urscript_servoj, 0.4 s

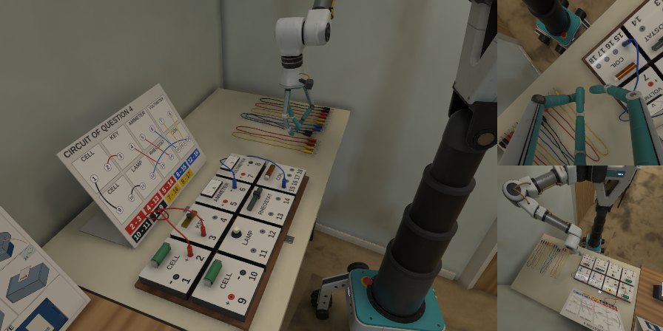R joints 95 51 -124 127 82 -65 71, 402 -197 153, -14 2 -99, 99 6 -13, 19, tips 0 0 197, 24 13 200, 18 -10 178. Torso joints 519. Base. Camera 444 753 711, 9 -79 -60, -99 -12 0
servoj([1.6646, 0.8943, -2.1696, 2.2165, 1.4337, -1.1327, 1.2442])
rq_move(227)
set_thumb([0.000, 0.000, 0.197])
set_index([0.024, 0.013, 0.200])
set_middle([0.018, -0.010, 0.178])
set_torso([0.519])
set_base([0.000, 0.000, 0.0000])

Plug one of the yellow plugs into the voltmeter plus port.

servoj([1.5771, 0.9138, -2.1162, 1.8487, 1.9008, -1.1812, 0.5710])
rq_move(228)
set_index([0.023, 0.013, 0.199])
set_torso([0.517])
